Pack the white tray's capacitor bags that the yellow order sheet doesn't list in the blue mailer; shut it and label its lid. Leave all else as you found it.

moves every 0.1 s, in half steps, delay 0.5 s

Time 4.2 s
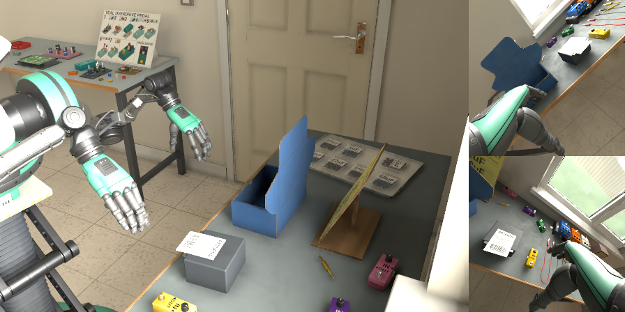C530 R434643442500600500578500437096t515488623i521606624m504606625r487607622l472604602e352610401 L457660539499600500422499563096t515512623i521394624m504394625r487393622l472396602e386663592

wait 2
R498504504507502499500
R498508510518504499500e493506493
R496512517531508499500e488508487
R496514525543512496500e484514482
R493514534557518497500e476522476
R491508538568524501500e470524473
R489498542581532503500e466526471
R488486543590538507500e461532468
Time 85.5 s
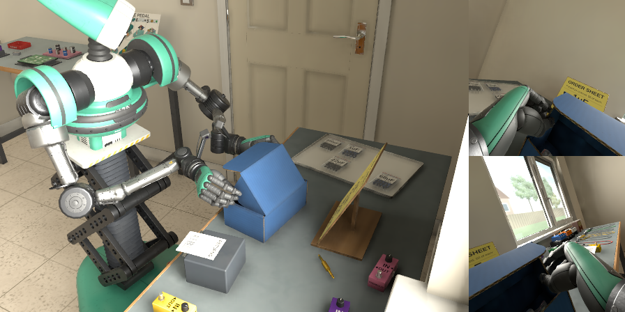C530 R493670497585536462477460411003t514537624i522558627m504552623r488553621l472551609e378682513 L525669536550530419415535461000t516464624i522445627m504452623r488446621l472451609e474669648

Rt499513495 Li501517493
Lt495486495m500499500
hold
hold
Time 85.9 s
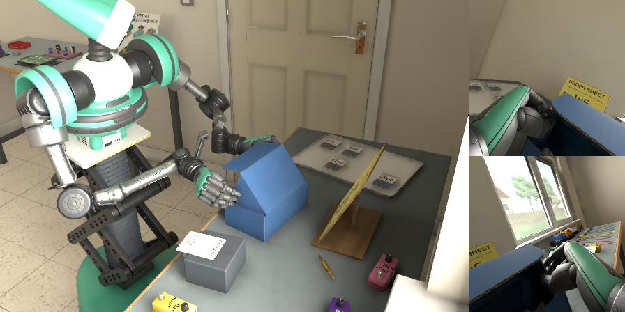C530 R492671497585536463478460411003t513537624i522557626m504552623r488553621l472551609e378682513 L526669536550531419415535461000t516464624i517447626m504452623r488446621l472451609e474669649

hold
Rt500513495
Lt496492497i497509496
Lt500499500i500501500
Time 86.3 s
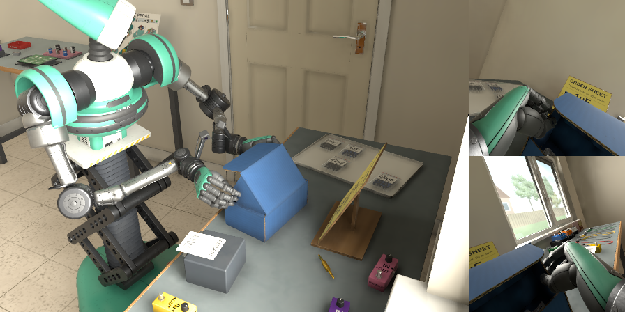C530 R493671497585536463478460411003t513537624i522557626m504552623r488553621l472551609e378682513 L526670536550532419415535461000t519465624i524448626m504452623r488446621l472451609e474669649

Lt500501500i500499500m500499500r500499500l500499500
Lt500502500i501499500m500498500r500498500l500498500
Lt499502500i501497500m500497500r500497500l500497500
Rt500512496i498482493 Lt499502500i501497500m500497500r500496500l500496500
Lt497505500i501490500m500491502r500495501l500492500
Lt495505500i499488498m500490502r500495501l500488500
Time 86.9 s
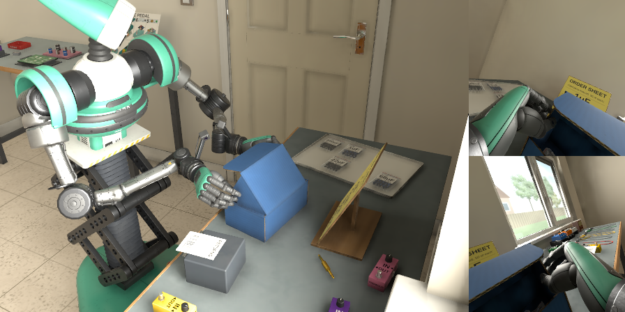C530 R493670497585536463478460411002t514537624i522557627m504552623r488553621l472551609e378682513 L526670536550532419415535461003t520466624i524445627m504451623r488446621l472451609e474669649

Li498486497l500491500
Lt497499500i498489497m500496501l500493500
Rt500514496 Lt499497500i498499500m500498501r499499500l500497500
Lt500496500i499505501
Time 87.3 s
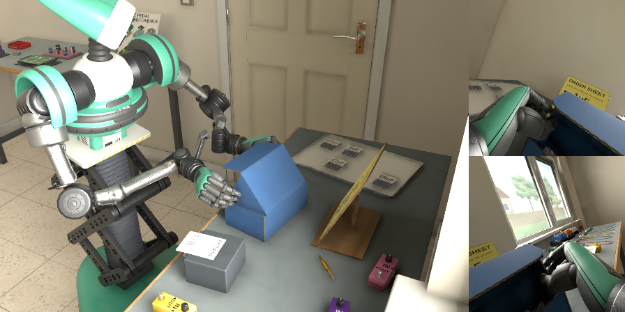C530 R493670497586536463478460411002t515537624i521556626m504552623r488553621l472551609e378682513 L525670536549532419415535462009t519470624i524444627m504447623r488441621l472446609e474669649

L499500501t500497500i499507501
L497500503
L493500507
L487498515
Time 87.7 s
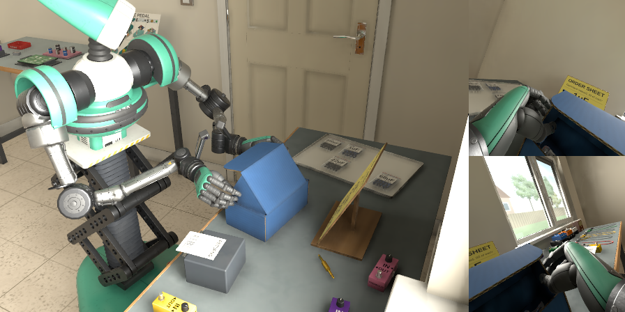C530 R493670497586536463478460411003t515536624i521556626m504552623r488553621l472551609e378682513 L525670536549532419414535462022t515472624i522430624m504439625r488438621l472435609e474669649

L478496523
L472494528500502500500
L476490533506506500500t500505500i500495500m500494500r500494500l500495500
L489482532511510501500t500511500i500489500m500489500r500489500l500490500e516454548
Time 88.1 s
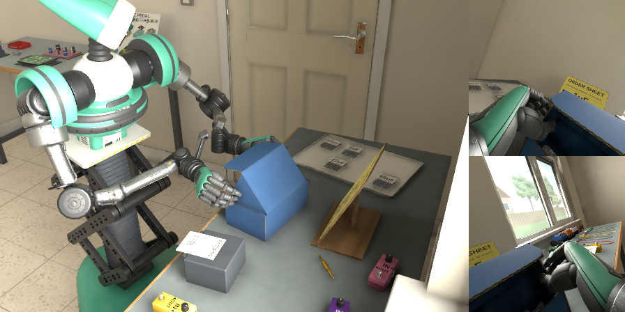C530 R493671497586536463478460411002t515537624i521556626m504552623r488553621l472551609e378682513 L524670536549532419414535462016t515469624i521437625m504438625r487437621l472435609e474669650

L501476528517516498500t500516500i500485500m500486500r500486500l500487500
Rt501513495i498482492 L516472523523522498500t500518500i500483500m500484500r500484500l501486500
L523468520527524497500t500516500i500484500m500484500r500486500l500484499
L525464515528526499500r500489500
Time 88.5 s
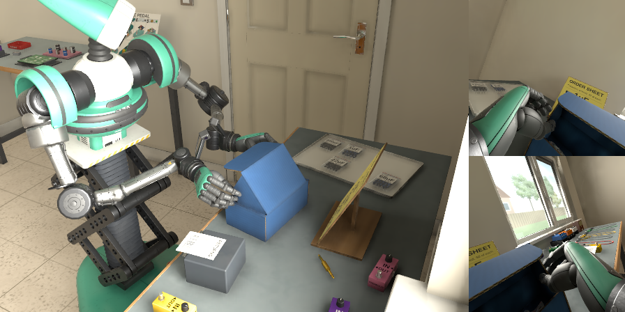C530 R493671497586536463478460411002t515537624i521556626m504552623r488553621l472551609e378682513 L519668542547533418414536464018t515470624i521437625m504437625r487436621l473434609e473666656

L522464510530526500500i500495500
L518462499530524500500l500499500
Rt499513495i502483493 L513464491533522500500l500499500
L511464485533520500500
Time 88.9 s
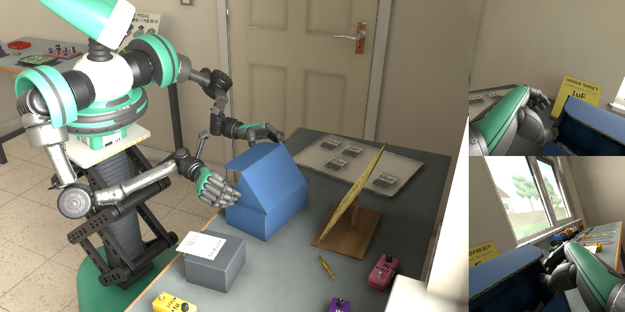C530 R493671497586536463479460411001t516537624i518554625m504552623r488553621l472551609e378682513 L521663547536545418410541483056t515489625i521417625m504418625r487418622l473416609e478651667

L508464479532520503500
L505464476532520503500
L504464475532520503500
Rt498514495 L504464475534520502500
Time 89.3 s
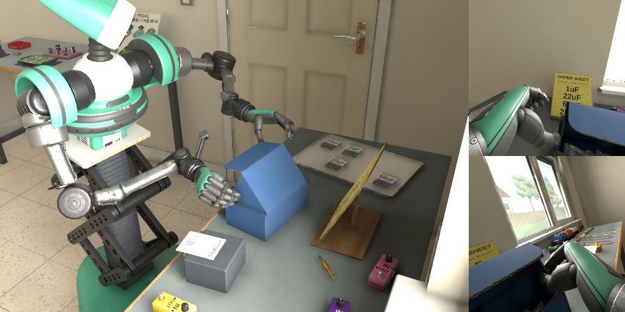C530 R493671497586536463479460411000t516537624i517553625m504552623r488553621l472551609e378682513 L525657548522563425410542508067t515494625i521412625m504413625r487412622l472410609e483636670

L501470472534520502500
L495476467534520504500
L486488458534516504500
L478496449535514503500
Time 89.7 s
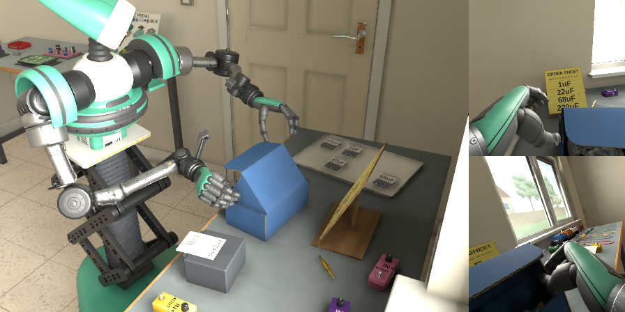C530 R493671497585536463479460411000t516537624i516553625m504552623r488553621l472551609e378682513 L526650543511579440412536530067t515494625i521412625m504412625r487412622l472409609e488634664

Rt497514495i503484494 L472506442537512505500
L466512439537510505500
L466516439537510505500e514482393
L466516442535510503500e506476400
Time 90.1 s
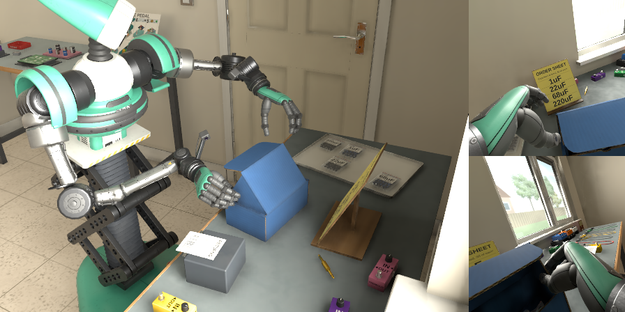C530 R493671497585536463479460411000t515537624i516553625m504552623r488553621l472551609e378682513 L525645537502592460417524550067t515494625i521412625m504412625r487412622l472409609e494636650

Rt496515495i501485494 L470518449530508503500
L478526461523506501500
L487532474514504501500
L494534487
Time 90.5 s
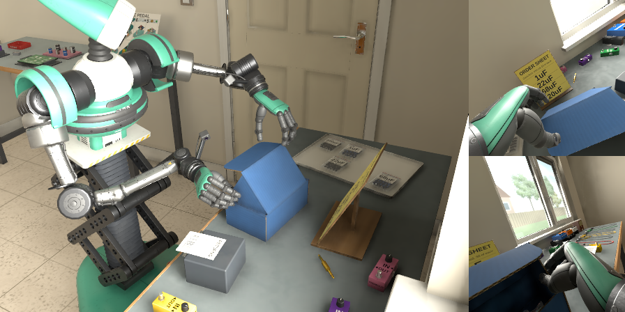C530 R493671497585537463479460411001t516536624i518553626m504552623r488553621l472551609e378682513 L518648526496599486421505561067t515494625i521412625m504412625r487412622l472409609e499634627

L499534496500500497500t500496500i500505500m500505500r500505500l500506501
L501532499496500493500t501490500i500511500m500511500r500511500l500512501
L500526500491500490500t500501500i500512500m500512500r500512500l500513500
L501518499485500484500t501496500i500501500m500500499r500504500l500503499
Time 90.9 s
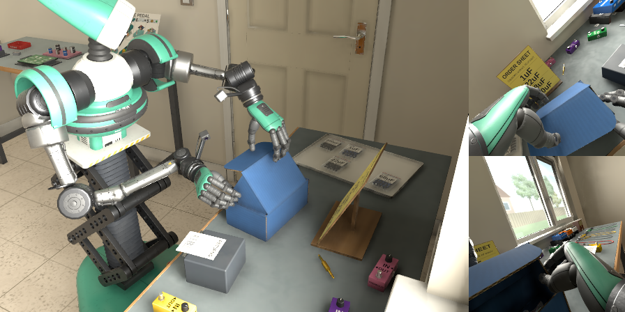C530 R493671497585537463479460411001t516537624i519553626m504552623r488553621l472551609e378682513 L513653518494600504424493565067t515495625i521412625m504412625r487412622l472409609e498632612

Rt495516494i501486494 L501520499484500482500t501493500m500497500
L501518499483500481500
L503512500483500481500t501492500i500503500m500502500r500502500l500502500
L501510499484500482500t501494500i500505500m500504500
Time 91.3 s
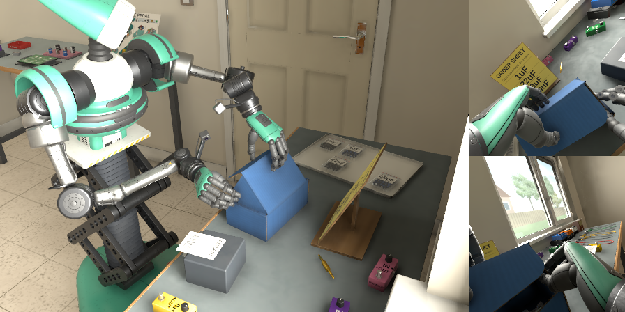C530 R493671497585537463479460411001t516536624i519553626m504552623r488553621l472551609e378682513 L513658517499600501424498565057t514491625i521419625m504419625r487421622l473421610e498635614

L501508499487500485500t501494500i500505500m500505500r500504500l500504500
L501506499491500490500t501494500i500505500m500504500r500504500l500504500
L503506500495500494500t501494499
L500504500t501494499i500505499m500504499r500501500l500503500
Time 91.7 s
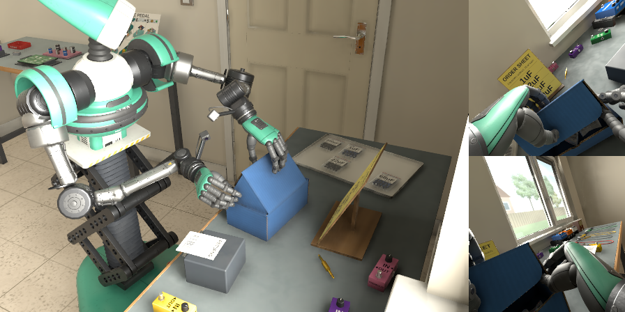C530 R493671497585537463478460411001t516536625i521553626m504552623r488553621l472551609e378682513 L514661516513599490425516564054t515487624i521418625m504417625r487421622l473419609e497639620

Lt501494499i500505499r500501500l500503500
hold
Lm500503500
hold
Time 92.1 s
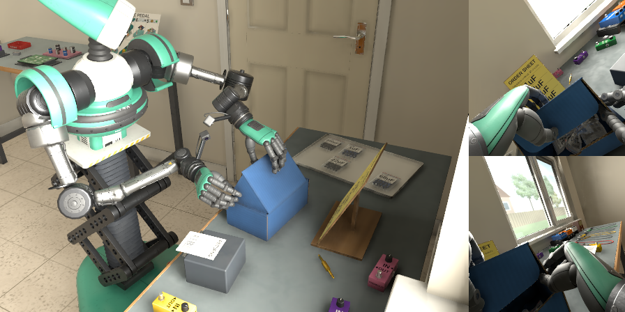C530 R493671497585537463478460411001t516536625i521553626m504552623r488553621l472551609e378682513 L514662516520596483427527563046t515483624i521422626m504422625r487425622l473424609e497641623

Rt496510497i499492497
Rt499502500i500499500
R499500501t500499500i500501500m500501500r500501500l500501500 L501504501500498500500
Rt500498500i500501500m500502500r500502500l500502500 L501502501499498499500
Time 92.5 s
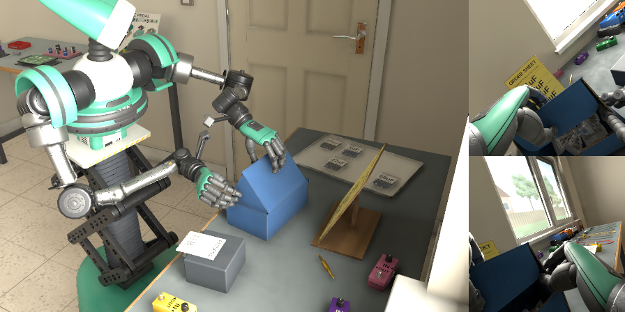C530 R493671497585537463478460411002t516536625i521554626m504552623r488553621l472551609e378682513 L514662515521596482427527562044t515482624i521423625m504424625r487426622l473427609e497641623

R499498501t499498499i500502499m500503500r500503500l500503500 L503502503
R499498501t499498499i500502499m500503500r500503500l500503500 L503502503499498499500t500494500r501502500l500501500
R494500505t499495499i500509499m500506501r500507500l500508500 L504502504499498499500
R487500509i500507500m500506502r500506501 L506502503497498497500
R478498514t499498500m500506502r500505501l500506500e486502496 L506502503497498497500t500494499i499505500m500503500l500501500
R469496520499500501500t499501500l500506500e479504495 L503502503497498497500
R461494519497498503500e471506494 L501504504496498496500e502498509
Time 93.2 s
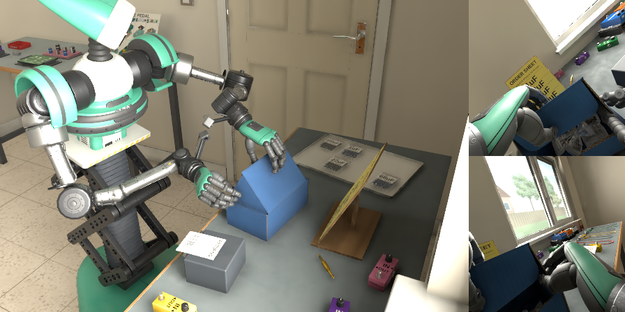C530 R493671498586536463479460411007t517533625i521556626m504554623r488555621l473553609e378682513 L515662516522596482427528562043t515482624i521424625m504424625r487426622l473427609e497641623

R454490512491496505500e460504485 L500506506495498494500t500494499m500503499r500502499l500501500
R450484499485492508500t500497500i500504500m500505500r499505500l500505500e451496469 L498508507493498493500
R450480483481490512500e440486455 L494514505491500490500
R446480470477486516500i500503500e432476443 L491518508489500485500
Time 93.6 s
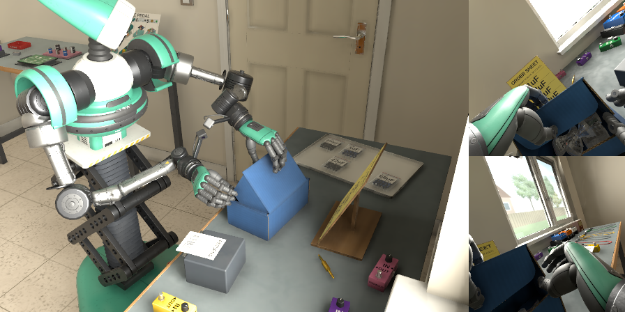C530 R489671500585537463479460411018t516529624i521563625m504561625r488562621l473561609e375682513 L515662516524595481426531560040t515480624i521425625m504425625r488427622l473428609e497642624

R447478462474484516500r500501500e427464437 L490522509488500484500i500504500
R448478461472484517500e424456437 L488524511488500484500t500497500i500502500m500502500r500501500
R452480459472484517500e427446440 L488524511491500490500t500499500i500501500m500501500r500500501
R457488458472484517500e428440444 L490522509t500501500i500499500m500499500r500499500l500499500
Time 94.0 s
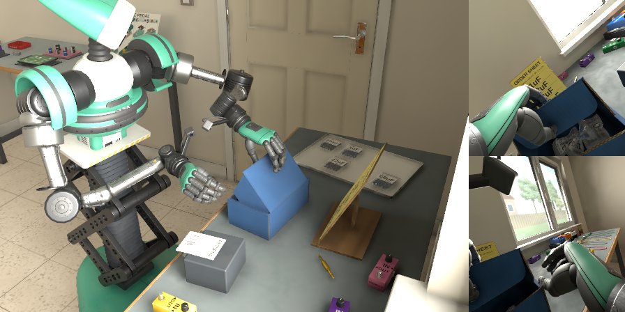C530 R479668501585538464485452414020t515529624i521565625m504564625r488564622l473567609e365682507 L515663517529593477428537558039t515479624i521426625m504426625r488427621l473429609e496642627

R461494457472484517500e430434450 L491516508503498503500t500501500i500499500m500499500r500499500l500498500
R465496456472484517500e436430456 L493514507511498512500t500501500i500499500m500499500r500498499l500497500
R467498457472484517500e440424460 L494510505516500521500i500499500m500499500r500498500l500497500
R467500457474484519500 L495508507520500525500t500500499i500498500m500498500r500497500l500496500
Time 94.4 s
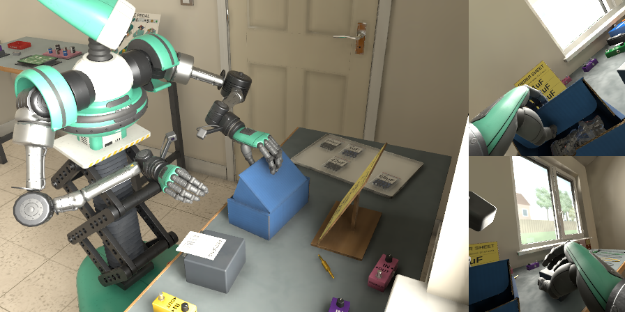C530 R468664494584542466501436424024t515527624i521566625m504566625r487567622l473569609e349673494 L513667518539587469433550555039t515480624i521425626m504425625r488427621l473429609e495646632

R468500456474484519500 L497506506521500527500t500500499m500498499
R468500456472484517500 L496508504521500527500i499499499
R468502456472484517500 L496512504520500525500t500498500
R470500457474486516500 L496514504517500522500t500502500i499498499m500499500r500496500l500494500
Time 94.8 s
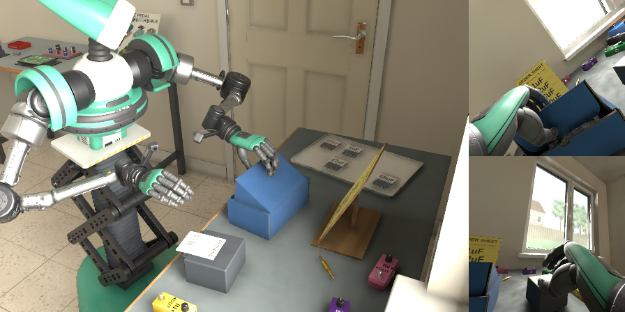C530 R460663485583546467518423439024t515527624i521566625m504566625r487567622l473569609e334658484 L511669520536589472431546556048t514485624i521422626m504422625r488424621l473427609e495646631

R471500462477486516500 L496514504516500521500i500498500l500495500
R475500469481488512500 L497514503515500519500t500503501m500501501l500495500
R484500479487492509500 L499514501513500518500i501500501l500496500
R492500488491496505500 L499514501511500515500
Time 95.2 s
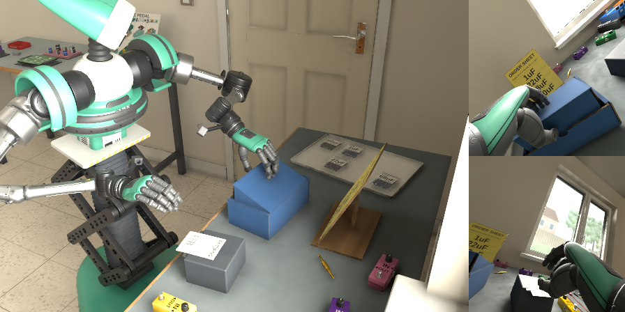C530 R453663476580550467535416459024t515527624i521566625m504566625r487567622l473569609e324641480 L510671521519597485424524561052t514485624i521419625m504418625r488422621l473424609e496643627

R497498494 L499508501508500509500m499504500
L499506501505500506500i500501500
Lm500504500
hold
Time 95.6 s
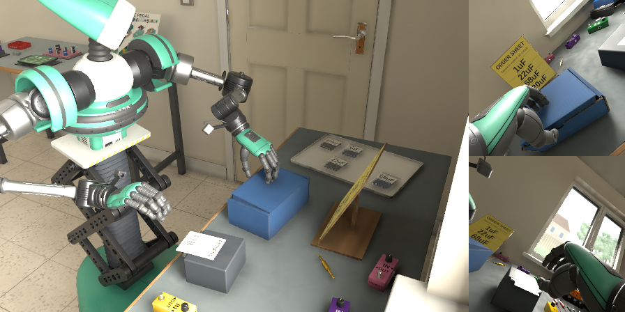C530 R447663468578553466547415476024t515527624i521566625m504566625r487567622l473569609e319629479 L508674522505600496422506563057t514488624i520417625m504414625r488418621l473418609e496643623

hold
R501506499500500497500 L501498501i500503500
R503512500498500491500 L503486503
R506522500495500486500 L514472501499504499500i500503500e507482505
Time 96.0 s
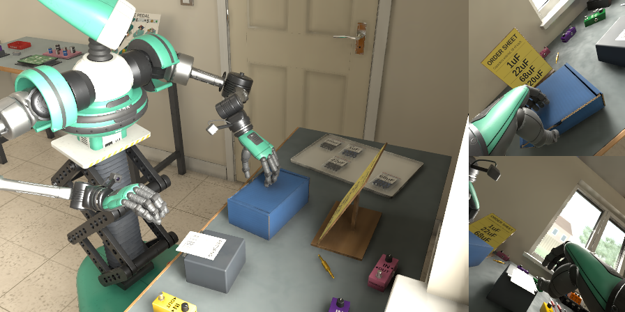C530 R446663467578553466549415479024t515527624i521566625m504566625r487567622l473569609e318628479 L508675523499600501422499563057t514488625i521416625m504417625r488418621l473415609e496643622

R506532500491500481500 L531460499496510496500t501498500i500503500m500503500r500503500l500504500
R508542500488500475500 L552460501493516495500t501496500i500504500m500504500r500504500l500505500
R511548501487498471500 L569464502492520494500i500503500m500503500
R514548501489498473500 L582472504490524492500t500494499i500503500
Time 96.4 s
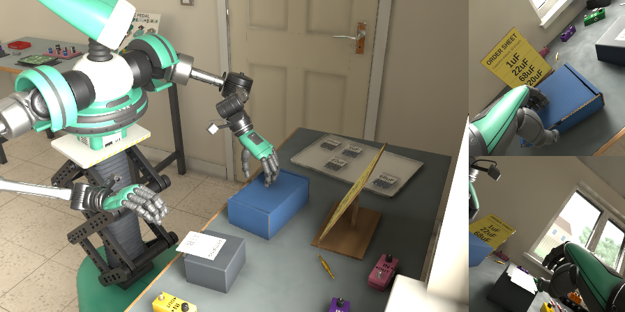C530 R446664467579551466546414479024t515527624i521566625m504566625r487567622l473569609e319630479 L508674523498600501422498563054t514488625i521419625m504419625r488418621l473415609e496642622

R516546499488500475500 L588478504489528491500t500499500i500501500
R521536497491500481500 L582482504491526490500
R526526493494500487500 L569484502492522491500t500501500i500499500
R529514490 L551488503495514494500
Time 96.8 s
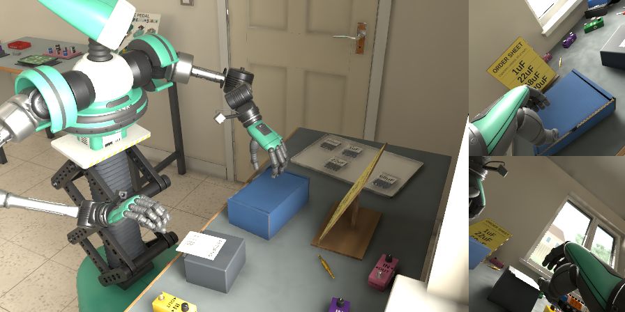C530 R449672467586534463531406487024t515527624i521566625m504566625r487567622l473569609e323644481 L518666523502600497429503571048t515485625i521422625m504423625r488421621l473420609e498638625

R529508487500500497500 L532492503494508497500
R527502489 L514496501
R522500491 L503498500499502499500
R513498494
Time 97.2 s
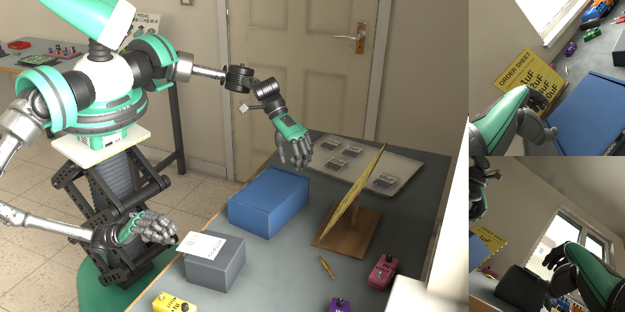C530 R453679466590518461517402493024t515527624i521566625m504566625r487567622l473569609e331657485 L535662523506599490444512582046t515484625i521423625m504423625r488422621l473420609e498636628

R506500497t500502500i500497500m500498500r500497500l500497500
R503500497t500504500i500495500m500495500r500495500l500495500
Ri500494500r500495500l500495500
R503498500t500504500i500494500m500495500r500495500l500495500
